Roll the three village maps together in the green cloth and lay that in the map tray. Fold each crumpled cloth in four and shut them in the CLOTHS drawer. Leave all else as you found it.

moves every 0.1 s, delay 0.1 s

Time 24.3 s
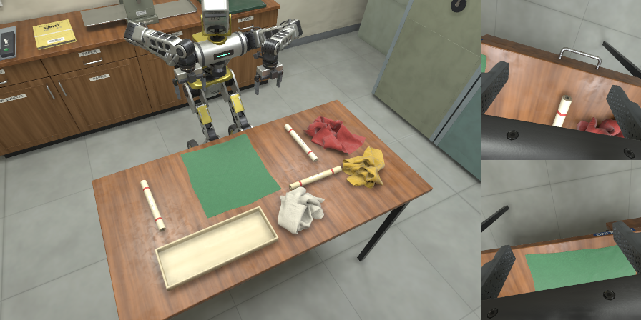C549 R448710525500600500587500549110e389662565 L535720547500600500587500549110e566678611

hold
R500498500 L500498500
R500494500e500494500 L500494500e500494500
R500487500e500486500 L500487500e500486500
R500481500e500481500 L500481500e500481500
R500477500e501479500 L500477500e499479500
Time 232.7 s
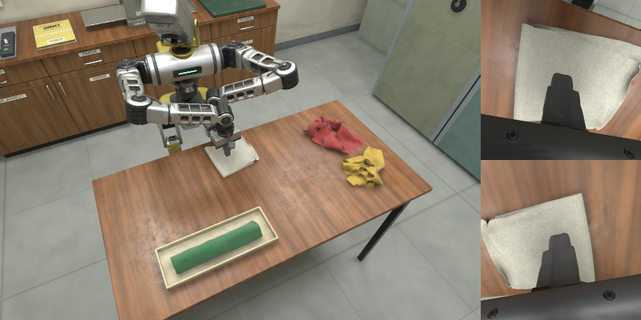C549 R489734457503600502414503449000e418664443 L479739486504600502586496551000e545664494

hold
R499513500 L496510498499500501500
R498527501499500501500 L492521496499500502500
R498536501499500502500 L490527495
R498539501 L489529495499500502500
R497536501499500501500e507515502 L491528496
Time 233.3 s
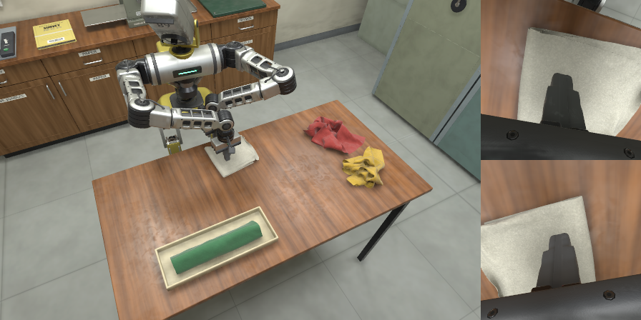C549 R489744457501600501414501449000e420669443 L476747485502600501586498551000e543670492

R498530500 L494525497
R499522500 L497519499
R499516500 L499514500
R500510500 L499510500
R500507500 L500507500
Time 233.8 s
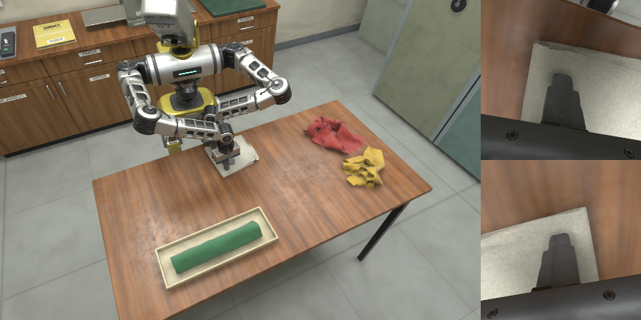C549 R488759457500600500414500449000e423676444 L473759484501600501586499551000e540678489

R500504500 L500504500
hold
hold
hold
R497501499 L498500498
R494501497 L495500497
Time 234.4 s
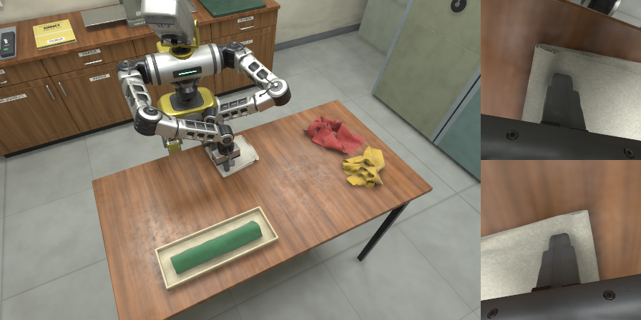C549 R488761457500600500414500449000e423677444 L472761483500600500586499551000e539680489

R492501495 L492501496
R490501494 L491501495
R489501494 L490500494e489498493
R489501494 L490500494
R490501494 L490501495
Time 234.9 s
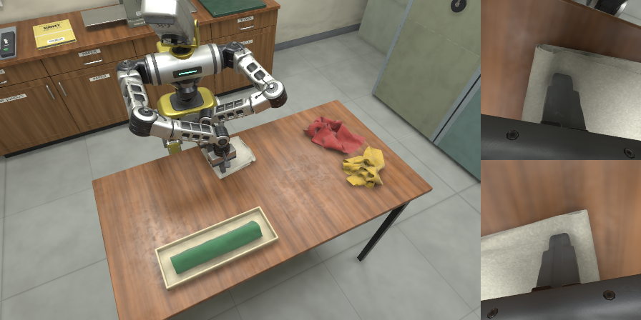C549 R483761455500600500414500449000e419676443 L468761481501600500586499551000e535680486

R491501494 L491500495
R492501495 L493500496
R493501496 L495501497
L497501498
hold
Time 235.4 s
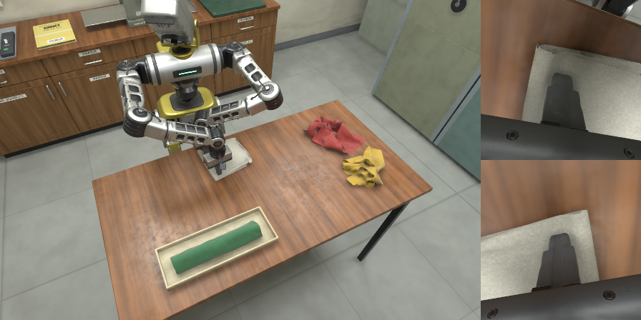C549 R479761452500600500414500449000e415676441 L464761479500600500586499551000e531680484

hold
hold
R499493500 L500491500
R499485500 L500482500
R500480500 L500480500
R500480499500500500510 L501482500499500500510
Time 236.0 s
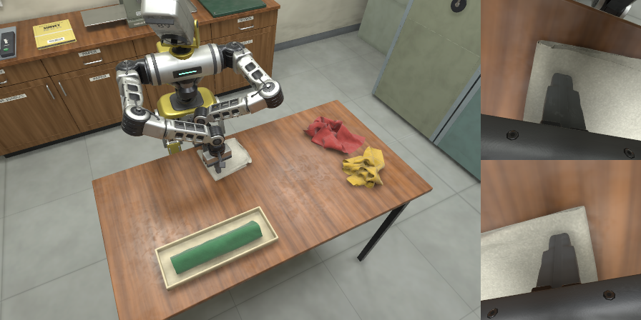C549 R479757452500600500414500449000e414674441 L464756479500600500586500551000e532678484

R497484499500501500506 L503488499499499501507
R493487498500502500508 L506494498498498502500
R487490496500505501500 L512496496497498503505
R482491495500507501504 L518496494496497505508
R476491493500508500500 L524497493494495506500
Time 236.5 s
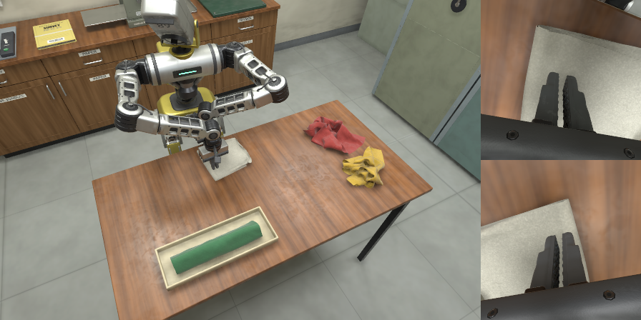C549 R475749451500600500411500454008e410669440 L468751477497600496585505553012e537674487

R471491491500510500503 L528497491492494507504
R467491490500512500500 L532497490491494508500
R464492490500513500503 L535497489490493509504
R461493488500514500500e461490501 L538497488490492510500
R459493488501515501503 L541496487489492510505
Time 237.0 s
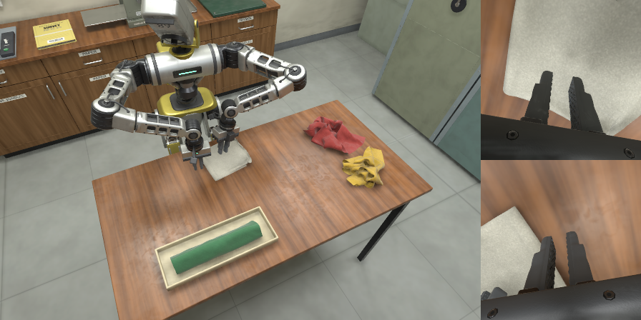C549 R457744446500600500403500474014e392664438 L485749472483596479575527560020e557675506

R457493487501515501500 L543497487488492511500
R456494487500516500503 L544497487488492511504
R456494487500516500500 L545496486488491511500
R457495487500515501503 L544496486489491511504
R458495488500515501500 L543497486489491510500
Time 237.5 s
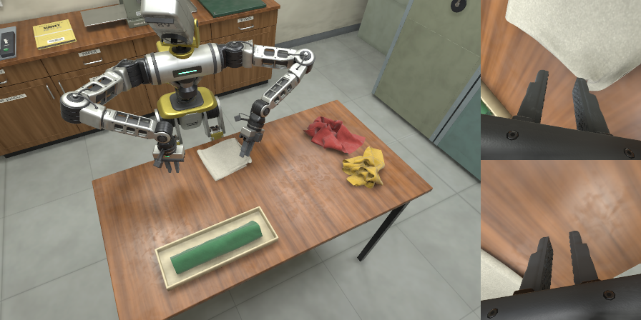C549 R433740439501600500400501504023e367661442 L509747465469583454556555562033e570677539

R459496488500515501503e462498519 L541497487489492510504
R461496488500514500500 L538497489490493510500
R465496490500512500503 L537497489490493509504
R469497491500511501500 L533497490491494507500
R473497492500510501503 L529497492493495506504
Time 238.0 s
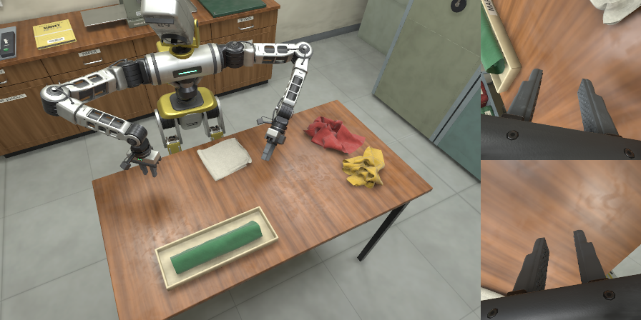C549 R412738432501600500405501530029e347662453 L531745458463566435535575556041e570679556

R478497493500508501500 L524497493494495505500
R484498495500506500500 L518498495495496504500
R491499497 L509499497
hold
hold
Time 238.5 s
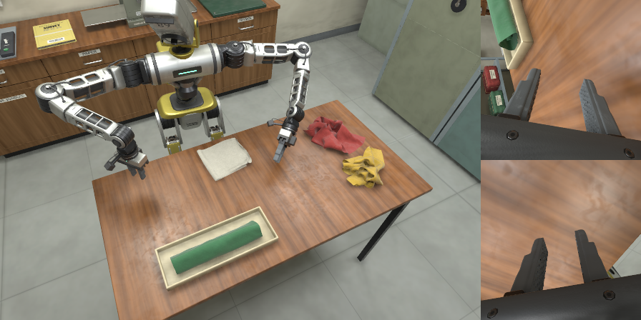C549 R403737430500600500409500540032e339665459 L540744455463558427526582551045e570680559

hold
hold
hold
R500499500 L499500500
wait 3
B500500502
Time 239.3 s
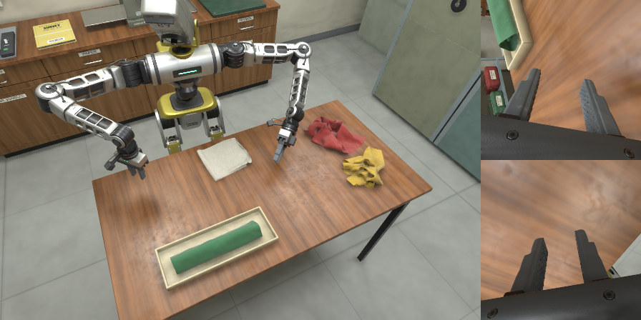C549 R403737430500600500408500540032e339665459 L540744455463558427527582551045e570680559

B500500506
B499500513
B499500520
R501500500 L500500501 B499500527
B498500534
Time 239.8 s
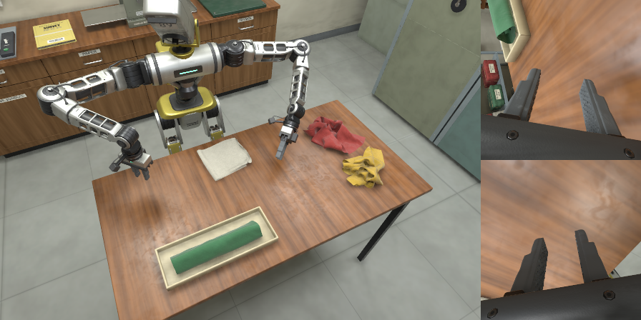C549 R408737428500600500407500536032e342665456 L544744460466558426524582552045e569680564

L500501501 B498500540
B497500546
B497500552
B497500557
R501499500 L501500501 B497500562
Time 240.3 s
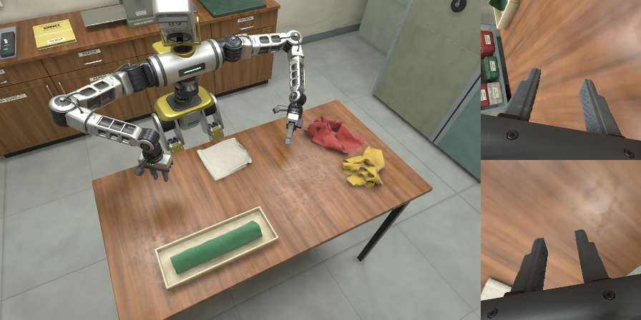C549 R428737426500600500402500519032e358665442 L556744481480558421515582556045e563680586

B497500566
B496499570
B496499574
B496500577
B496500579
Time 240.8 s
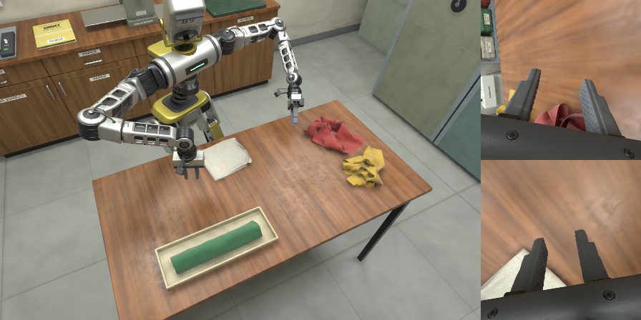C549 R459736429500600500400500492032e386664426 L567744517502558418499582558045e546680619

B496500580
B496500581
B496500582
B496499583
B496499582
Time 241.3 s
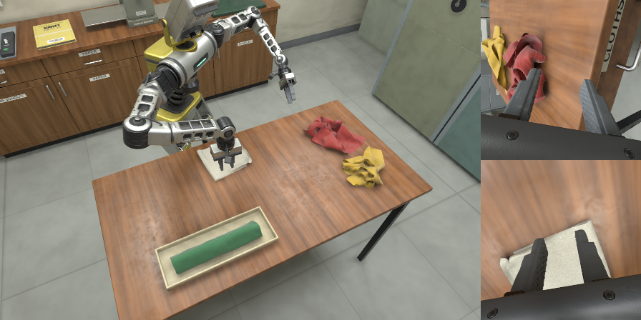C549 R492736443500600500408500462032e423664417 L568744560527558423481582555045e517680650

B496500580
B496500579
B496500577
B496500573
B496500570
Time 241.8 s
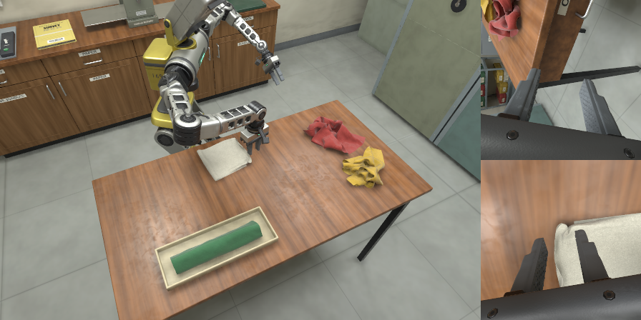C549 R519736465500600500424500436032e461664420 L555744600549558434466582546045e479680670

B496500566
B497499562
B497499557
B497500551
B498500545
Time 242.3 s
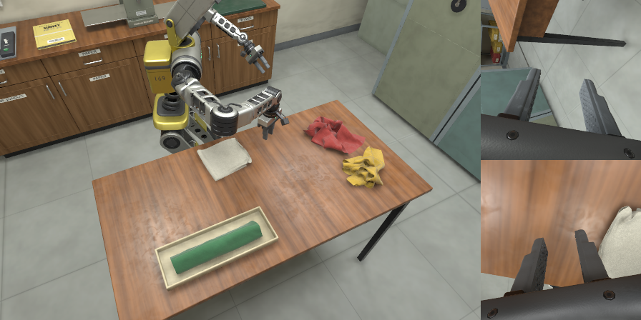C549 R534736488500600500441500419032e490664431 L538744627563558448456582537045e445680678

L501500500 B498500540
R500501499 L501500499 B498500534
B499500527
B499500520
L501500499 B499500513
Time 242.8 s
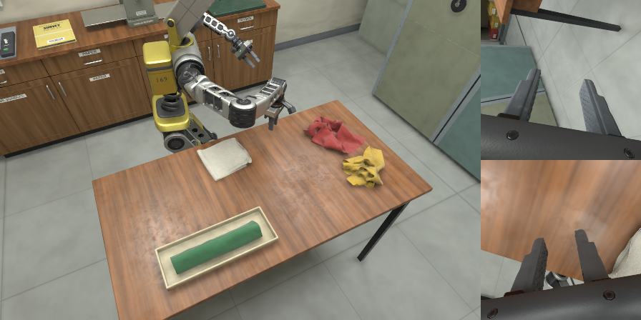C549 R540737502500600500452500412032e505665440 L525744640569558457451582531045e425680678

R499500499
B499500496
B497500485
B493500471
R500499499 L501500499 B489501458
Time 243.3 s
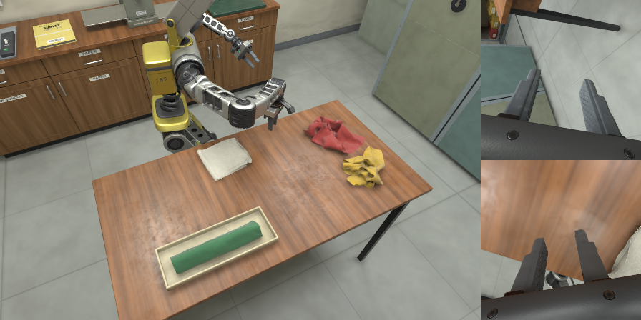C549 R538737500500600500451500413032e504665440 L526744638569558456452582531045e424680678

R500499499500501500500 B487501447
R500500499 B485501438
B483501432
L500499499 B482501429
B482501428
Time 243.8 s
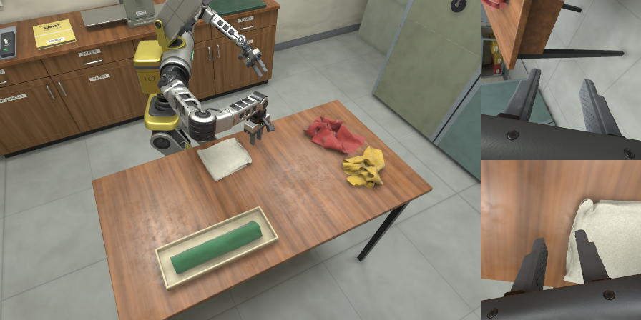C549 R516737475500600500432500427032e472665426 L536744613557558441460582542045e445680675

B483501430
B484501435
B486501442
B489501451
R500500501 L500500501 B491500463
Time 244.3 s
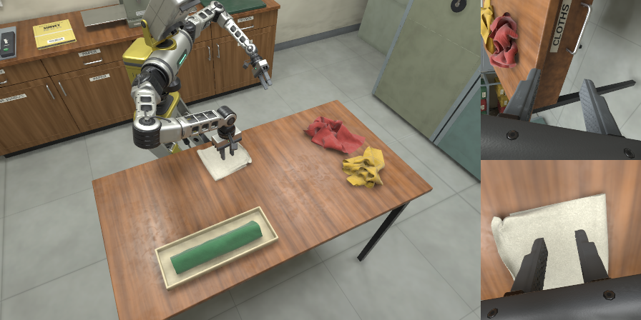C549 R487737455500600500416500446032e431665418 L540744583541558429472582550045e468680666

B494500477
L500500501 B498500490
R502500501 L500501502
hold
R500500500
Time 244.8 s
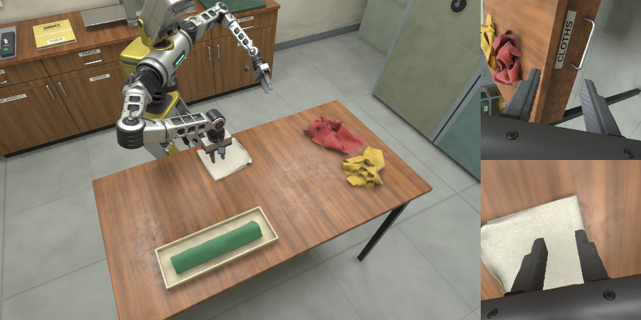C549 R480737451500600500413500451032e418665417 L540744576536558427474582552045e474680662

hold
hold
R500500500500499500500
hold
hold
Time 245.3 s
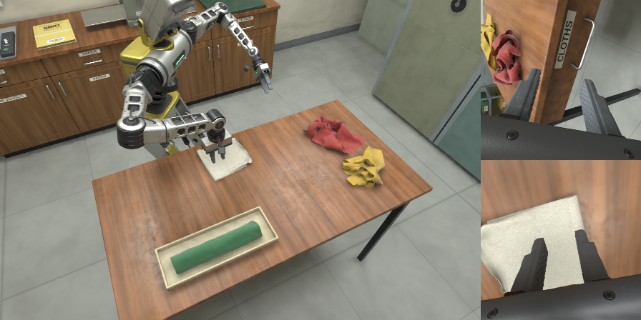C549 R480737451500600500413500450032e418665417 L540744576536558427475582552045e474680662

L503509494501500500497
L506519488502500501495
L509526483503500502500
L510530481503500502500
L511533479503500502500
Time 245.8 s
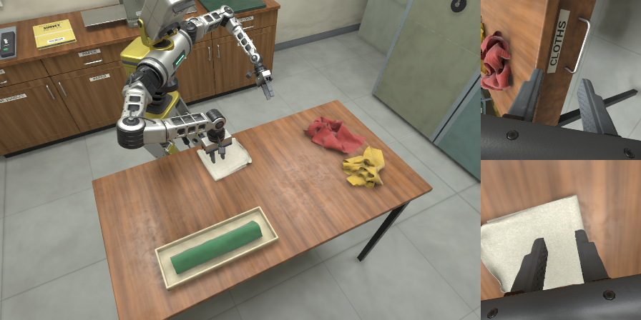C549 R480737451500600500413500450032e418665417 L543753570535561429473580554040e481683658

L511535479504500502495
L511535478504500501500
L511535478504500501500
L511532480504500502500
L510528483503500502495
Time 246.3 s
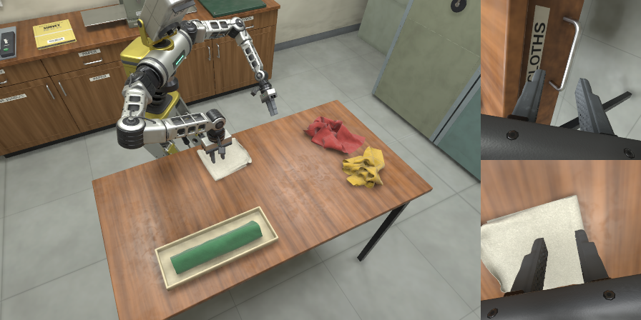C549 R480737451500600500413500450032e418665417 L549772558533567433471575560035e495691642

L508523486503500501500
L505517489
L503508494501500500500
L501503499
hold
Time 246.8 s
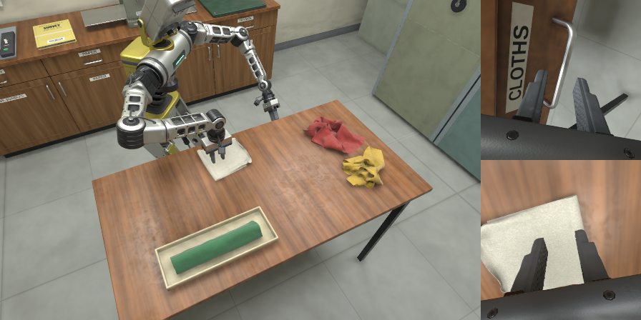C549 R480737451500600500413500450032e418665417 L552781552531569435470572563030e500698632

hold
hold
hold
L501500501
L501499501
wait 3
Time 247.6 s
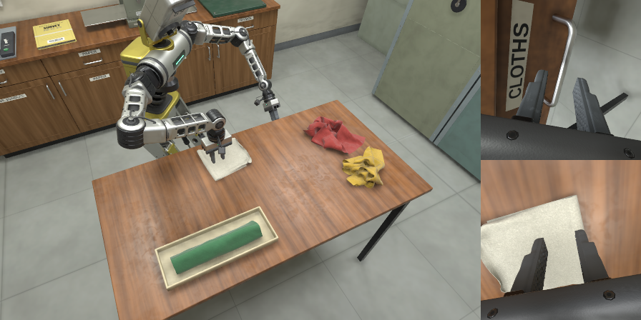C549 R480737451500600500413500450032e418665417 L553781553531569435470572563030e500698632

L502506496
L505511491
L506515487
L506515487
L505514488
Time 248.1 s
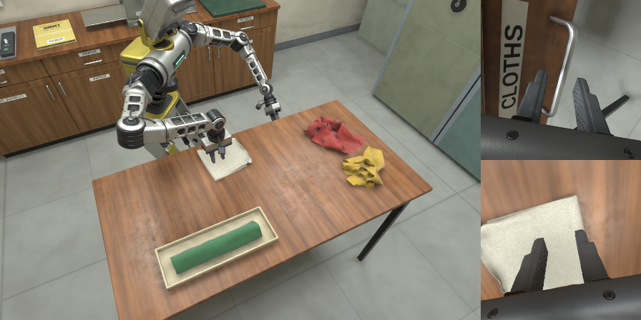C549 R480737451500600500413500450032e418665417 L555786548531570435470572563030e500703628

L505511491
L503506495
hold
hold
L500500500500500500470
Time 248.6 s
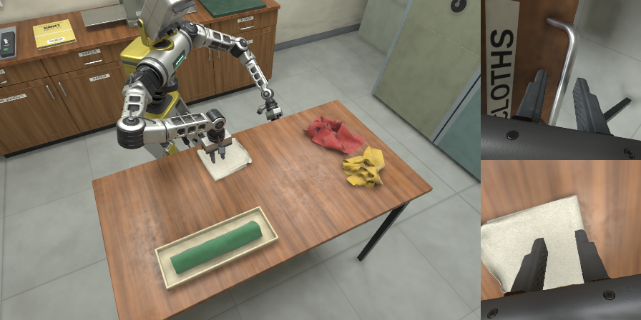C549 R480737451500600500413500450032e418665417 L556790545531569435470572563030e500708623

hold
hold
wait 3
L498500504
L496500508
L493500513
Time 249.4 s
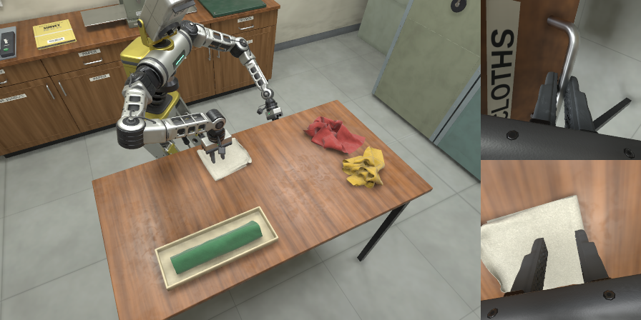C549 R480737451500600500413500450032e418665417 L556790545531569435470572562010e500708624

L491500517e497492514
L489500522502500501500e497489516
L487500526504501502500e497487517
L486501529505501502500e498483517
L485501530506500502500e499481516
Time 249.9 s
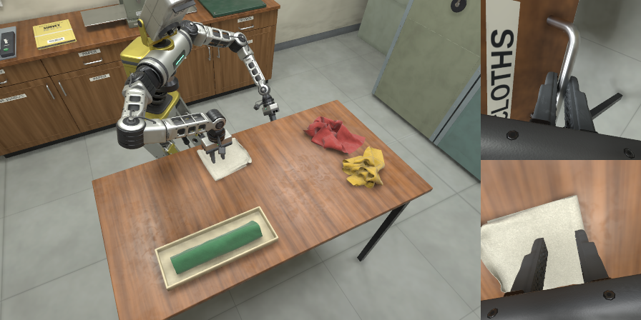C549 R480737451500600500413500450032e418665417 L551790556530571437469570564010e498704632

L485501532507500503500e498480516
L484501532507501503500e498480514
L484501532506501503500
L485501531506501502500
L486501529506500502500
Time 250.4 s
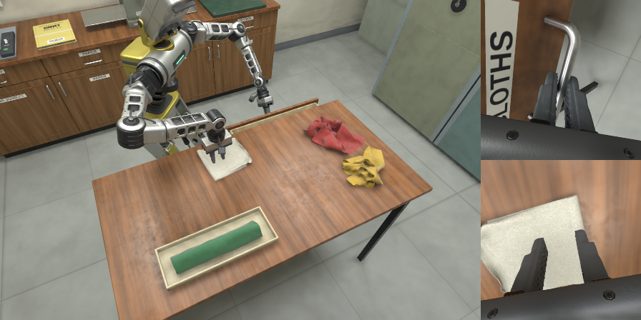C549 R480737451500600500413500450032e418665417 L543790573526579445465561571010e496694641

L487501527506500502500
L488501525506501502500
L488501524505501502500
L489501521505501502500e492495510
L490501520504501502500e491498510
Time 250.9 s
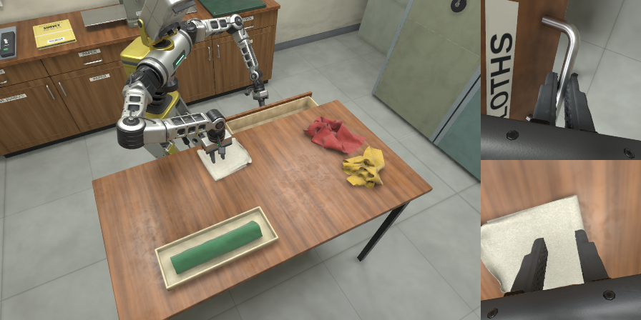C549 R480737451500600500413500450032e418665417 L536790587523585452463553576010e493688647

L491502518504501502500e491499509
L492502515504500501500e490500509
L495502509e494501505
hold
hold
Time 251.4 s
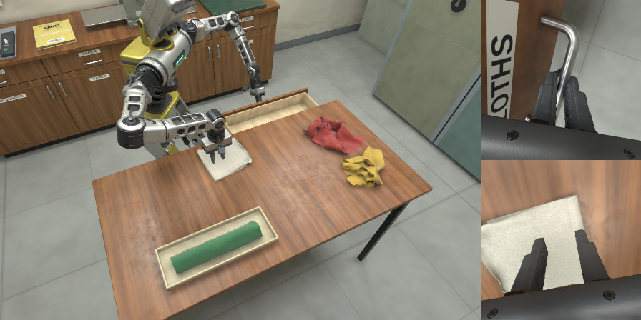C549 R480737451500600500413500450032e418665417 L532790596521588458461547579010e487687652

hold
L497501506
L494501511
L493501514
L493501513
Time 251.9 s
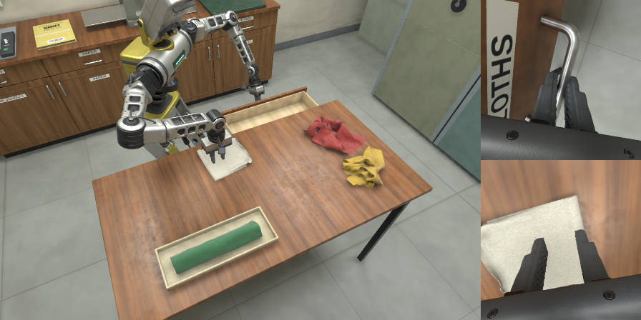C549 R480737451500600500413500450032e418665417 L531790599521588458461547579010e486687653

L493501513
L494501513
L493501514
L494501513
L496501508
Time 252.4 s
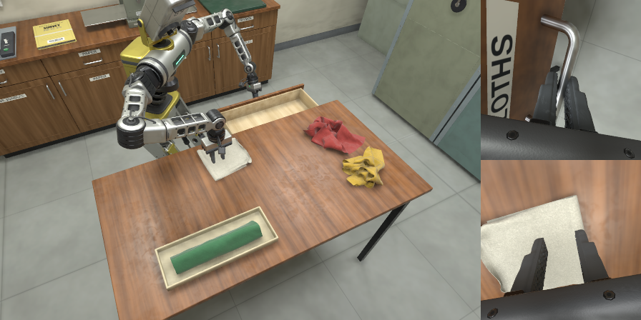C549 R480737451500600500413500450032e418665417 L527790606521588457461547579010e480686657

hold
hold
L497502506
L495502511
L493502514
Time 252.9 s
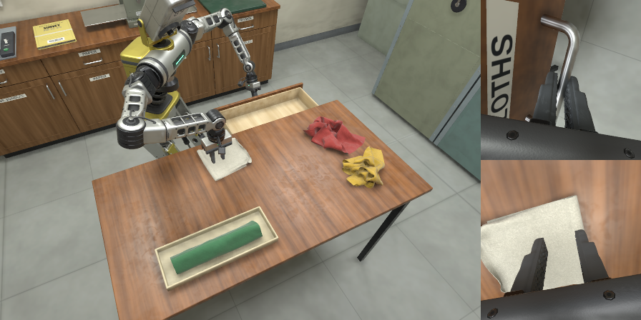C549 R480737451500600500413500450032e418665417 L526790608521588457461547579010e478686659

L493502514
L493501514
L493501514
L493502514
L494502513
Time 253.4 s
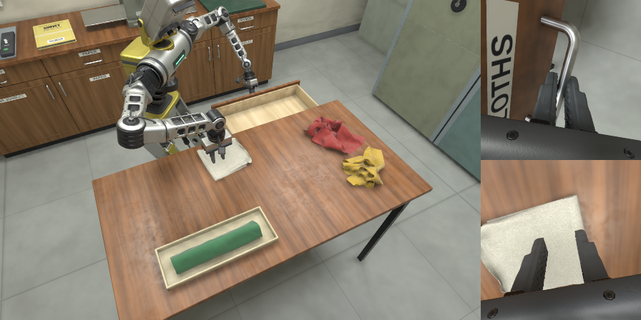C549 R480737451500600500413500450032e418665417 L523790615521588457461547579010e474685662

L496502509
hold
hold
L499502502501501501516
L499500502501501501517
